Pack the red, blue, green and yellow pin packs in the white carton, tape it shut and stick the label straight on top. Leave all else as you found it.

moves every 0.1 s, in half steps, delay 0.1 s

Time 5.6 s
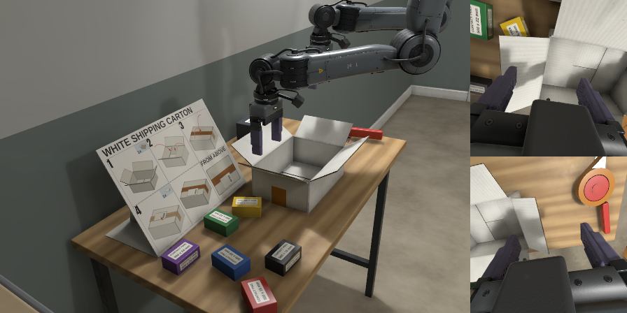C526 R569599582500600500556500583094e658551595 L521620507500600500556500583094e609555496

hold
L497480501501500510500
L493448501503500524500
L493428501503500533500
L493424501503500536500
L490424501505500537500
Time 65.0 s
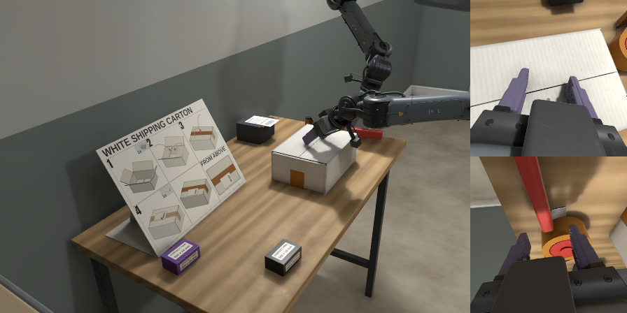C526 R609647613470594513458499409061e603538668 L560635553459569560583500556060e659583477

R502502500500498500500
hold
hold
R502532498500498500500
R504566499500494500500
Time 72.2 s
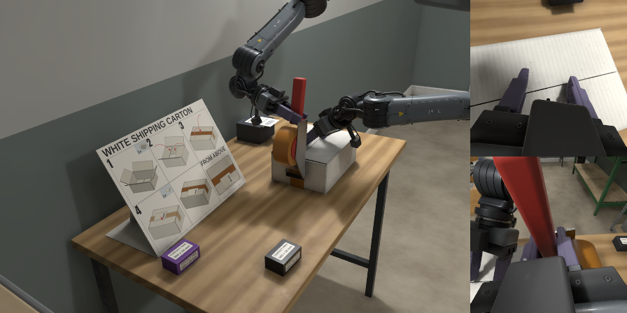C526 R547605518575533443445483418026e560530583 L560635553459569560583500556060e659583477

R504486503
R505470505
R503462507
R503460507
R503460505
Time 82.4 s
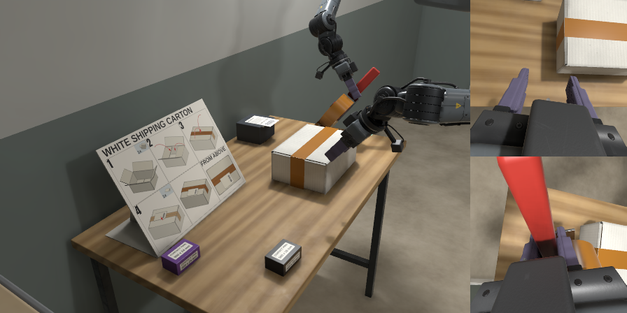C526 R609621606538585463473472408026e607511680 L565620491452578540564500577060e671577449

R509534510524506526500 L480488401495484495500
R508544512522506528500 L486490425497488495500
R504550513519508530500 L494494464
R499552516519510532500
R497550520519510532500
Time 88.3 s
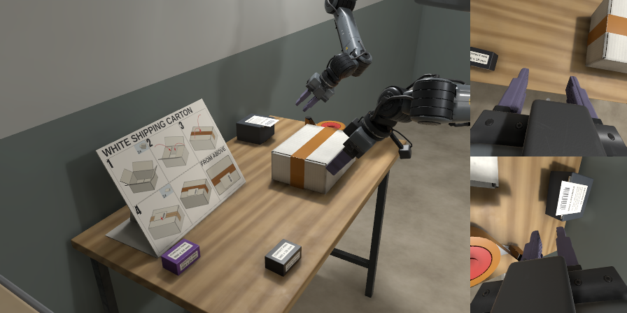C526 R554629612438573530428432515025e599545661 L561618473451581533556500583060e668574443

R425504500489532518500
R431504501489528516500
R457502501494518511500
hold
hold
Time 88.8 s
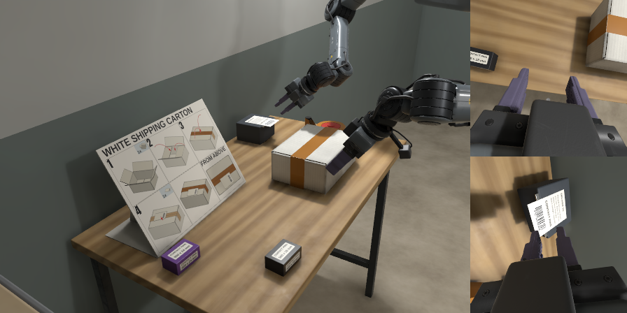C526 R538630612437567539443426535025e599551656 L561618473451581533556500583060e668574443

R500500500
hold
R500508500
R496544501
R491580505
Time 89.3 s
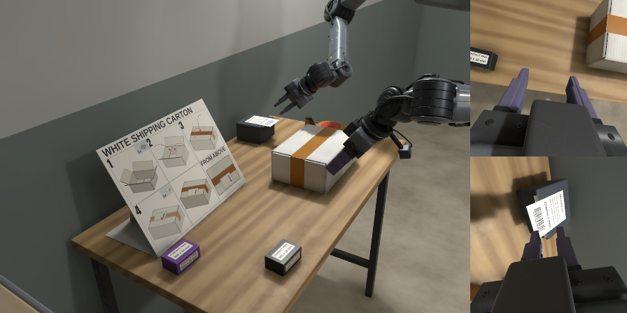C526 R537632612437567539444426536025e601553655 L561618473451581533556500583060e668574443

R489572506
R484544511
R473518518
R468504521
R473486516
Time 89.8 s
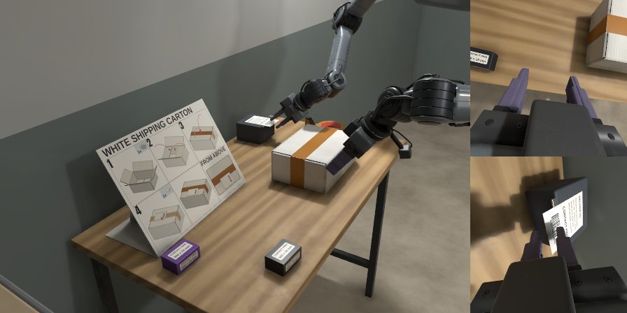C526 R532645615437567540444425535025e606558652 L561618473451581533556500583060e668574443

R484474510500498500475e497482520
R489478506e493484515
R489490506
hold
R498500502500500500500
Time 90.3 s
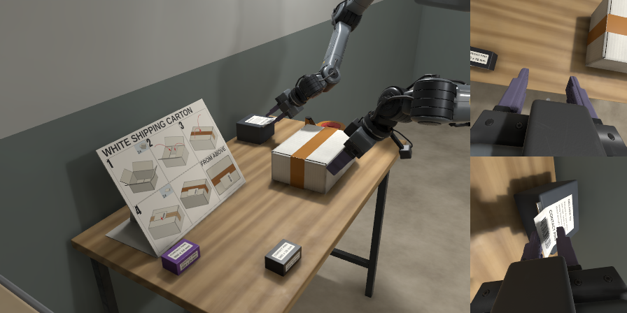C526 R529641617437567539443426535025e605556655 L561618473451581533556500583060e668574442

hold
hold
hold
hold
hold
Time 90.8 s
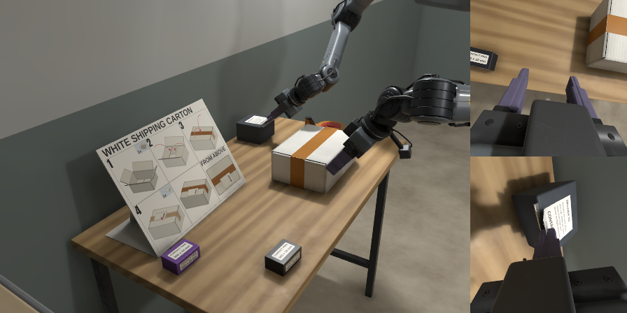C526 R529641617437567539443426535000e605556655 L561618473451581533556500583060e668574442

R500482500
R498464502
R500450500
R502440498
R502430498
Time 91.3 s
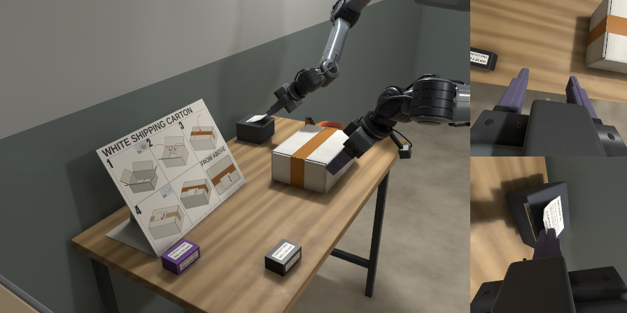C526 R529632617437567539443426535000e605551659 L561618473451581533556500583060e668574442

R503428496
R502436486500492500500
R504450474500482502500
R505466460499474504500
R504480450499466504500
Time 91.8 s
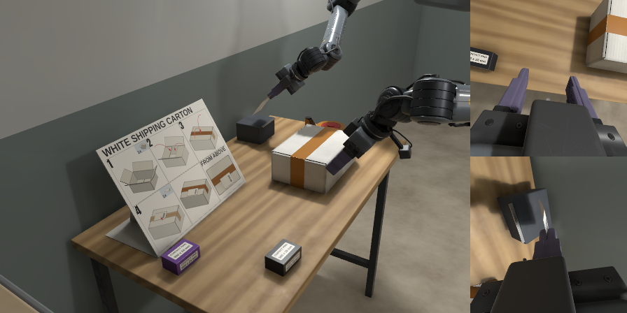C526 R530617614434567534441426532000e603543664 L561618473451581533556500583060e668574442

R507488444499462504500
R510490443499462504500
R512490443499462504500
R514490443499462504500
R519492444499462504500
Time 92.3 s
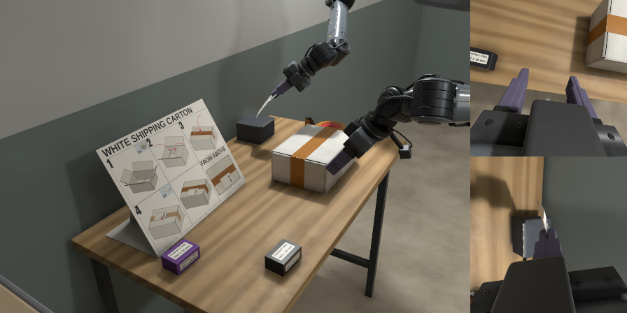C526 R532612599424564509437423511000e601539666 L561618473451581533556500583060e668574442

R524494441497460504500
R530496440497460504500
R538496442499462504500
R545498439499462506500
R549500437497462506500e500500500
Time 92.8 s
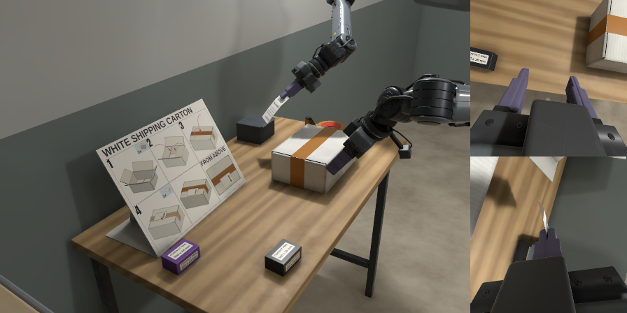C526 R539611583423561481440421488000e603537668 L561618473451581533556500583060e668574442

R555502438497462506500e498500500
R559502439497462506500
R563504438497462504500
R565504438499462504500
R563502438499462506500
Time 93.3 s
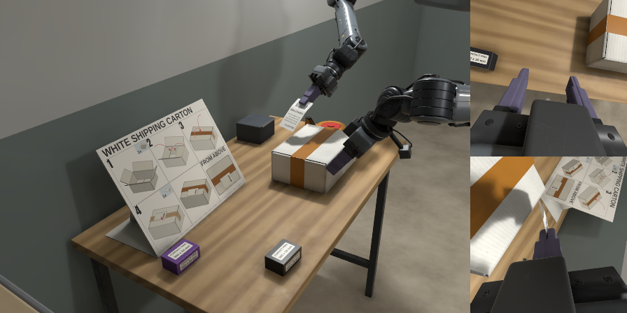C526 R557611564434557451453418468000e603539668 L561618473451581533556500583060e668574442

R565504438497460506500
R567504440497462504500
R562504445497464504500
R538502466497478504500
R512500488500492502500
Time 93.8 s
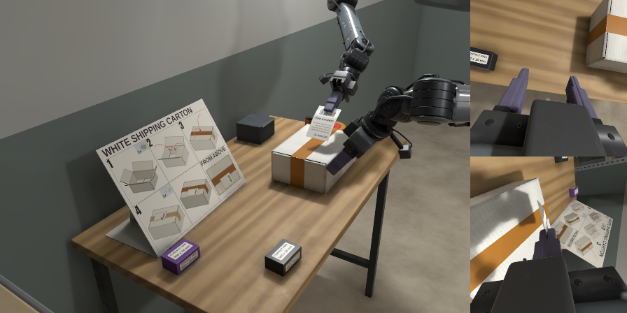C526 R574612548452553430470415457000e603542665 L561618473451581533556500583060e668574442

hold
hold
hold
hold
R498500502
hold
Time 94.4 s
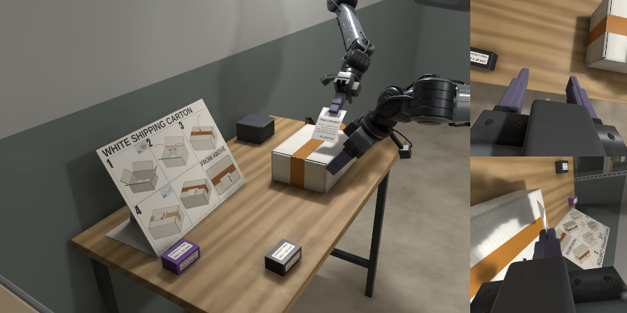C526 R574612548453553429471415456000e603542665 L561618473451581533556500583060e668574442

R498500500
hold
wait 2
R500524500
R500546500
R505546505e498516488
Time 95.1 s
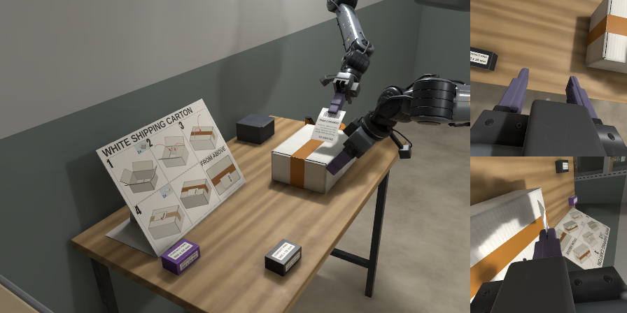C526 R574614548453553429471415456000e603543665 L561618473451581533556500583060e668574442

R508540512
R510536516
R510534514
R510536512
R507534509
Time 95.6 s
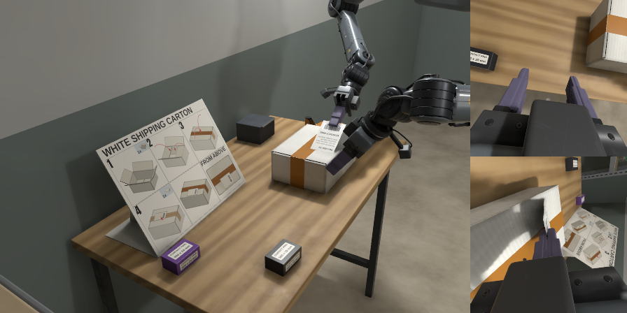C526 R576625551453553429471415456000e604547662 L561618473451581533556500583060e668574442

R507534509
R507530509500500500513
R505520505
hold
R502502502
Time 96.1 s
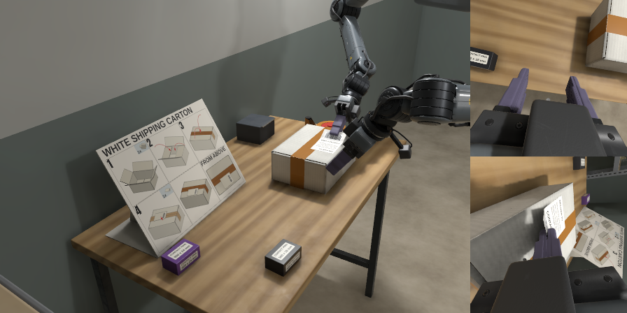C526 R577634553453552429471415456000e605550660 L561618473451581533556500583060e668574442

hold
hold
hold
hold
hold
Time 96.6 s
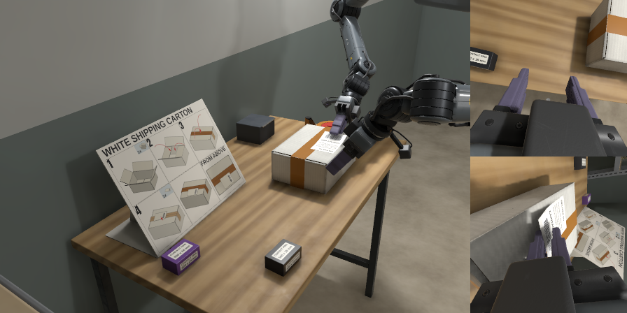C526 R577634553453553429471415456013e605550661 L561618473451581533556500583060e668574442

R516492525
R529482543503500496500
R515470521514500488500
R485466481525500484500
R469494456527500484500
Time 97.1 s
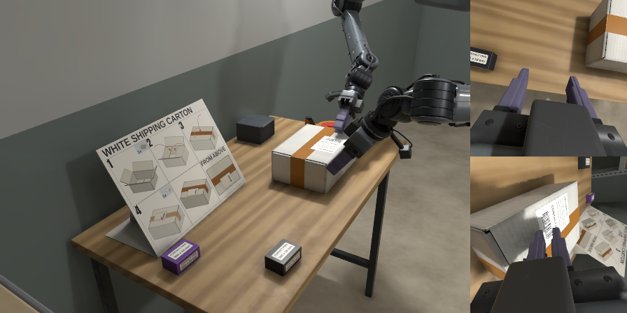C526 R581629558456560433466420450013e604543665 L561618473451581533556500583060e668574443

R473528457522500488500
R486538475512500492500
R495532493e487512482
R500518500
R498504500
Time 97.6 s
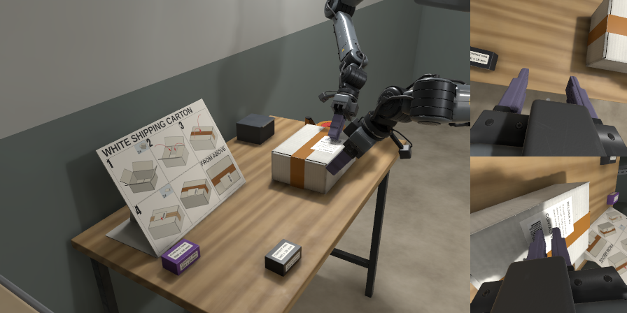C526 R576635551461572442460430441012e599548659 L561618473451581533556500583060e668574442

R496494497
R493484491
R479484468
R466496450
R474510461
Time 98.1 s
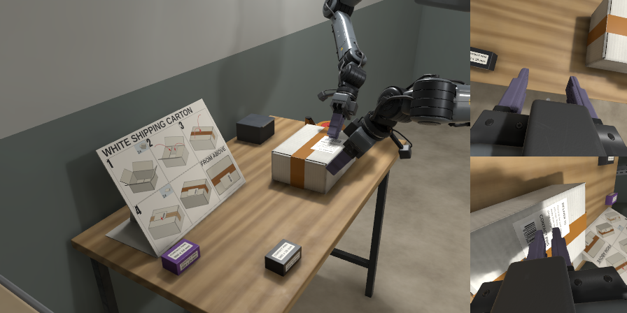C526 R574632548461572442460430440013e597548657 L561618473451581533556500583060e668574443

R492520487
R502518502
R502506502
R500494500
R495484493
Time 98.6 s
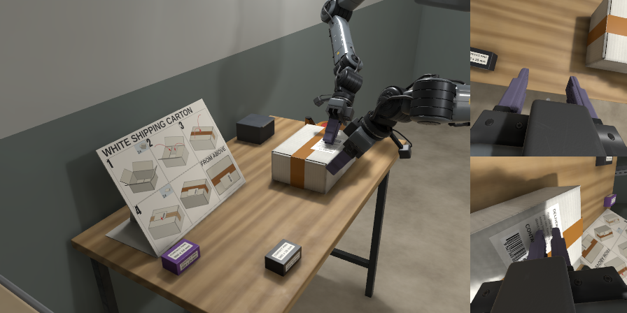C526 R570635542461571442460430441012e595551653 L561618473451581533556500583060e668574443

R481484470
R468494450
R474510461
R492522487
R502518502
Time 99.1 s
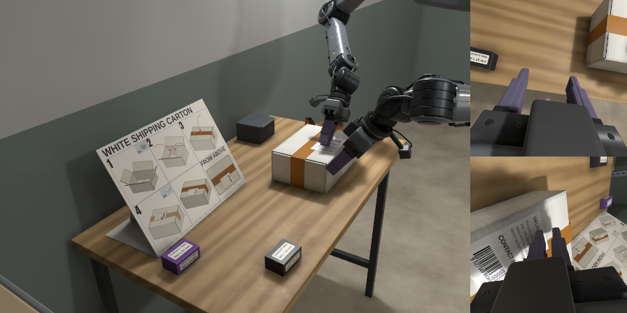C526 R565634535461572442460430441013e592554647 L561618473451581533556500583060e668574442

hold
hold
hold
R510464516502500498540e494478521 L500500500500500500510
R519424530502500498540e498456546
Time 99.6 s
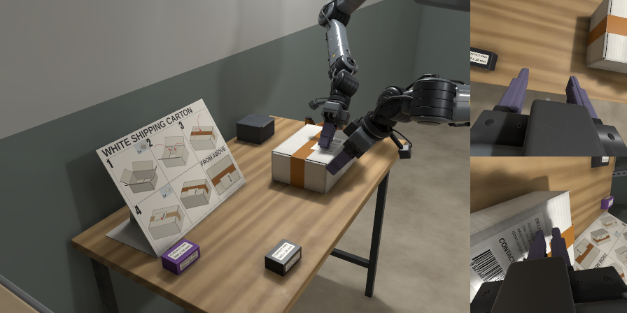C526 R565635535461571441460430441012e592554647 L561618473451581533556500583060e668574443

R532418552500500500540e514446563
R545438568500500500540
R554448578500500500540
R555452580500500500533
R553452582
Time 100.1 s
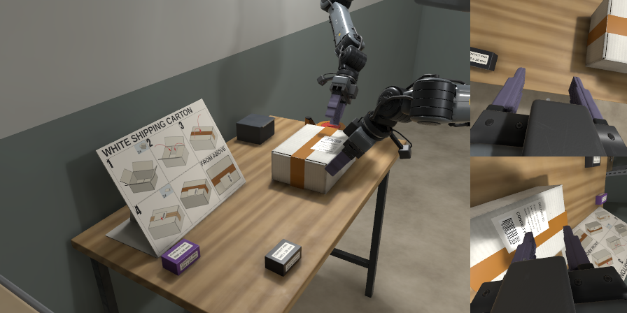C526 R575617549462572442460431440051e597540664 L561618473451581533556500583070e668574442

R550454575
R531470546
R510490514 L500500500
hold
hold
